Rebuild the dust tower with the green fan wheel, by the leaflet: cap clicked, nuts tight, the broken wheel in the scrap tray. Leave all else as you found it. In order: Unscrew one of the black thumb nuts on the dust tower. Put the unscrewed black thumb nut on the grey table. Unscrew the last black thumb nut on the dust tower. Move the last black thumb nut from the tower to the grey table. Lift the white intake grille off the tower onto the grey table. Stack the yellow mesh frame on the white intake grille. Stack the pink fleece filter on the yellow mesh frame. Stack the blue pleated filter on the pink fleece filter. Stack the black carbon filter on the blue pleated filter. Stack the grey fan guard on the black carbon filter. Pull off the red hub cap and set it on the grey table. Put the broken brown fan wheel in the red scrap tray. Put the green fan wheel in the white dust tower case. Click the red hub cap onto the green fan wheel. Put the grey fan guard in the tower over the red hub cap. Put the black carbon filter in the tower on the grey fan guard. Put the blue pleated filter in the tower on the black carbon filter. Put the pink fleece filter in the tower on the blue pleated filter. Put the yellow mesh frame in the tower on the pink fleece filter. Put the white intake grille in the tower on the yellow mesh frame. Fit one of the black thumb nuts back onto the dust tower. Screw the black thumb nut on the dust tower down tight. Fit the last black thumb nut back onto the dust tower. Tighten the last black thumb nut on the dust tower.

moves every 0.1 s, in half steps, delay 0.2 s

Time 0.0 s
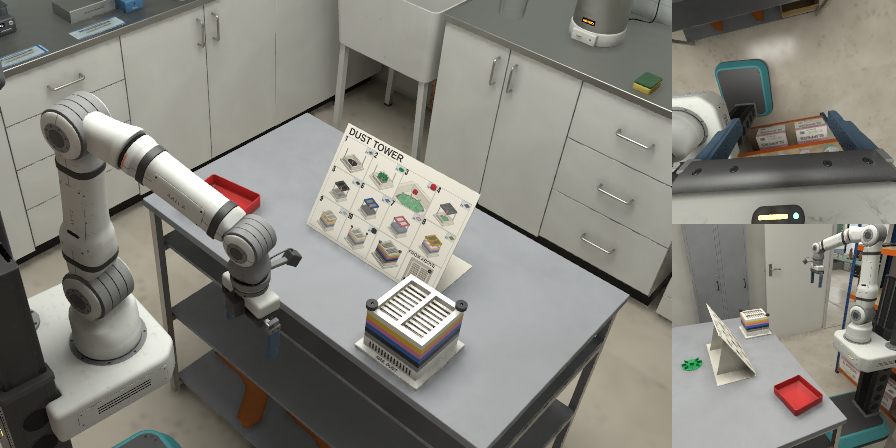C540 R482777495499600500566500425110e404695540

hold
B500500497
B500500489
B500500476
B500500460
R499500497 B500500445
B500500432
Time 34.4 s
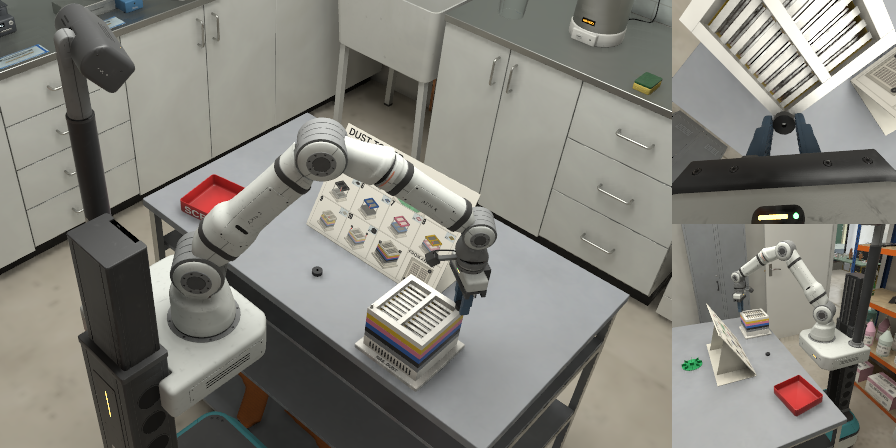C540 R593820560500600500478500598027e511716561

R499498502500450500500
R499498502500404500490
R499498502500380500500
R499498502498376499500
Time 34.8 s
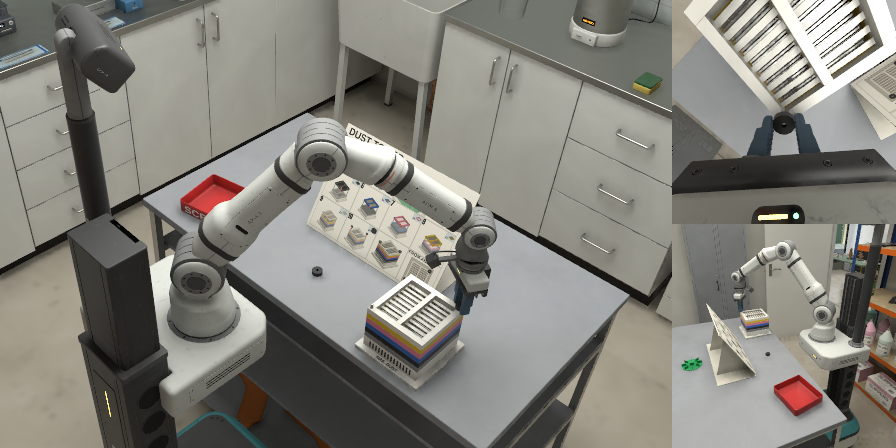C540 R593820560500600500456500590027e511716561

R499498502498376499500
R499498502498376499500
R499498502498376499500
R499498502498376499500
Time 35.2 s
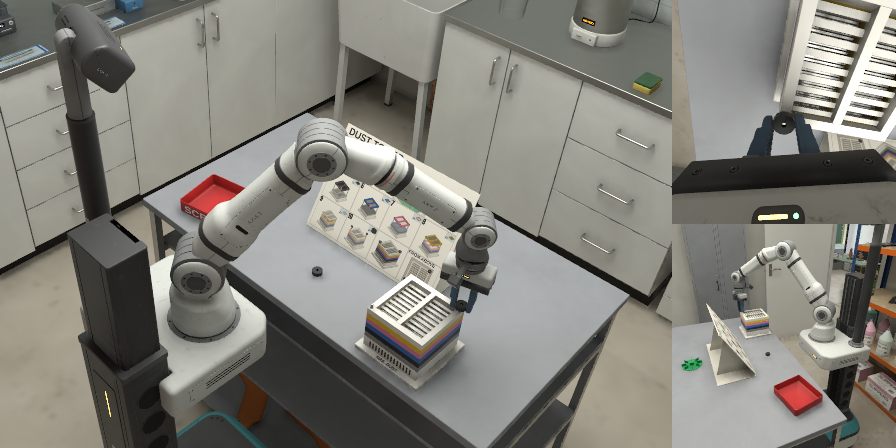C540 R593820560500600500401500512027e511716561

R499498502500374500500
R499498502500374500500
R499498502500376500500
R499498502500376500500
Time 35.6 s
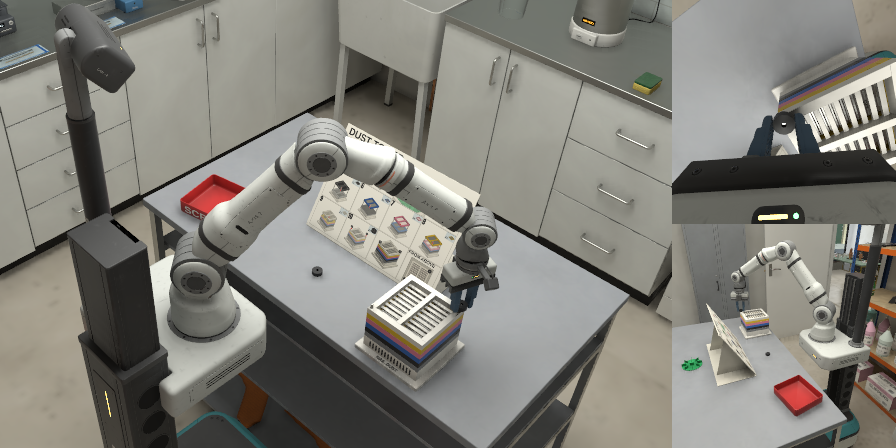C540 R593820560500600500429500429027e511716561

R499498502500376500500
R499498502500376500500
R499498502501376498500
R499498502499376497500
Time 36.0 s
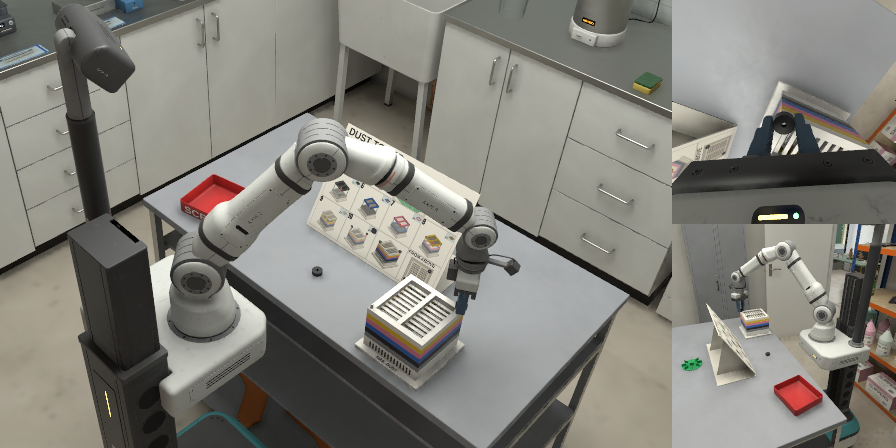C540 R593820560499600500500500400027e511716561

R499498502498376499500
R499498502498376499500
R499498502498376499500
R499498502498376499500
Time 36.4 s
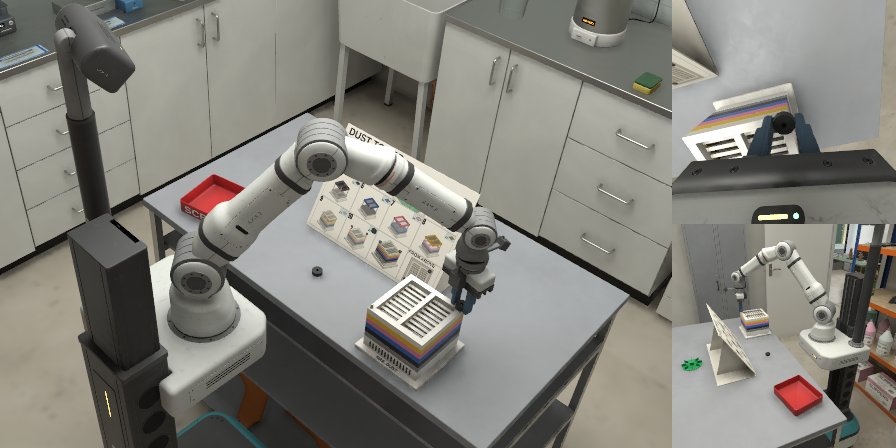C540 R593820560500600500585500447027e511716561

R499498502498376499500
R499498502498376499500
R499498502501376498500
R499498502500376500500
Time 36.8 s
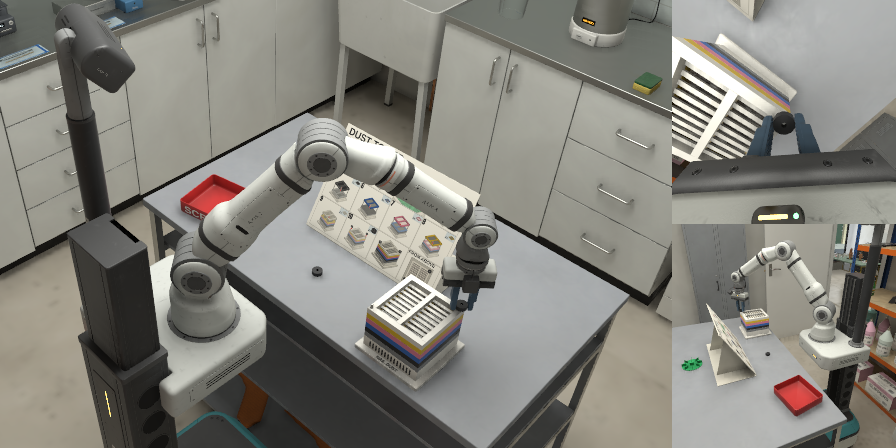C540 R593820560500600499594501533027e511716561

R499498502500376500500
R499498502500384500510
R499498502500426500508
R499498502500472500500
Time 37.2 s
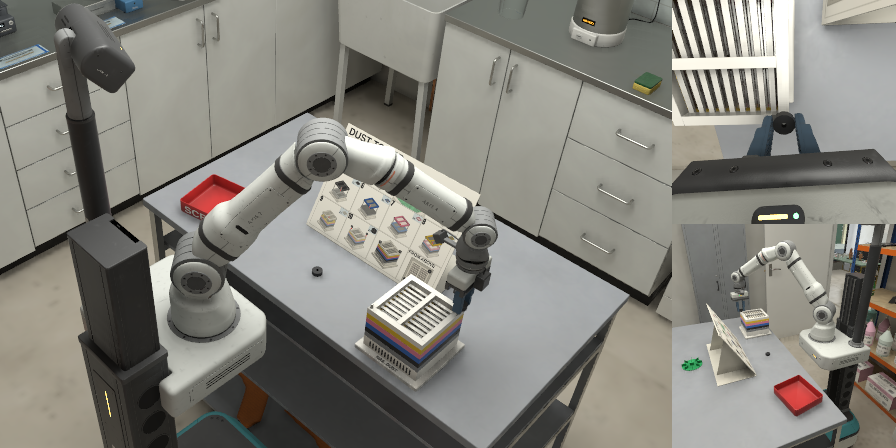C540 R593820560500600500544500590027e511716561

hold
R500500500500508500500
R501500498500550500500
R500500500500596500500
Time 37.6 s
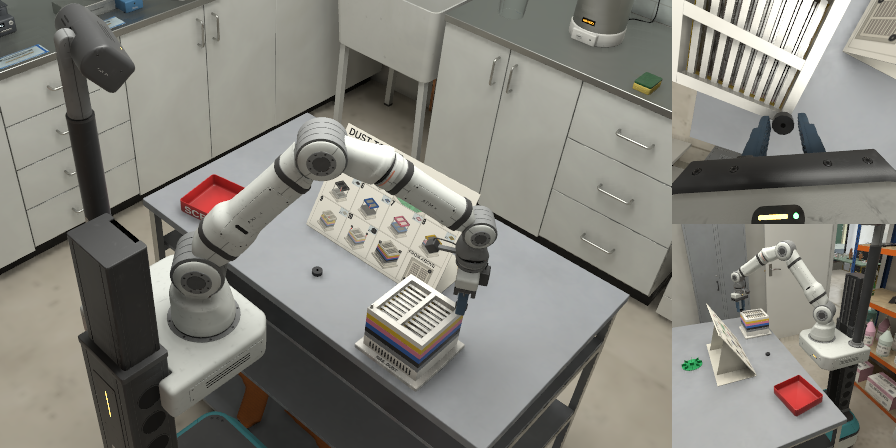C540 R593819560500600500523500597035e511716561

R500500500500618500500
R500500500500622500500
R500500500500624500500
R500500500501624498500
